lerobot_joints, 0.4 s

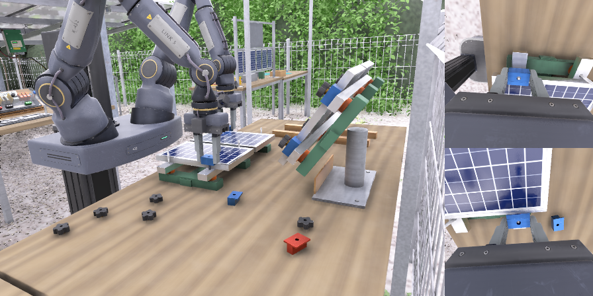R joints -20 44 -3 103 -27 42 129, 447 -82 87, 0 -2 -100, 100 0 0, 39. L joints 6 19 -10 134 -38 27 -72, 305 280 85, 0 0 -100, 100 1 0, 39. Torso joints 578. Base. Camera 907 -782 362, -49 82 -29, 87 50 -5
{"right_j1.pos": -20.2, "right_j2.pos": 44.5, "right_j3.pos": -3.3, "right_j4.pos": 103.0, "right_j5.pos": -26.9, "right_j6.pos": 42.3, "right_j7.pos": 129.0, "right_grip.pos": 36, "left_j1.pos": 6.3, "left_j2.pos": 18.7, "left_j3.pos": -10.0, "left_j4.pos": 133.8, "left_j5.pos": -37.5, "left_j6.pos": 27.1, "left_j7.pos": -71.9, "left_grip.pos": 36, "t1.pos": 578.4, "forward.pos": 0.0, "left.pos": 0.0, "turn_left.pos": 0.0}

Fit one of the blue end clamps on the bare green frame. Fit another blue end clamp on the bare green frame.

{"right_j1.pos": -22.1, "right_j2.pos": 44.9, "right_j3.pos": -4.4, "right_j4.pos": 102.2, "right_j5.pos": -27.4, "right_j6.pos": 44.2, "right_j7.pos": 130.7, "right_grip.pos": 27, "left_j1.pos": 6.3, "left_j2.pos": 18.5, "left_j3.pos": -10.0, "left_j4.pos": 133.8, "left_j5.pos": -37.5, "left_j6.pos": 27.2, "left_j7.pos": -71.9, "left_grip.pos": 0, "t1.pos": 578.5, "forward.pos": 0.0, "left.pos": 0.1, "turn_left.pos": 0.0}
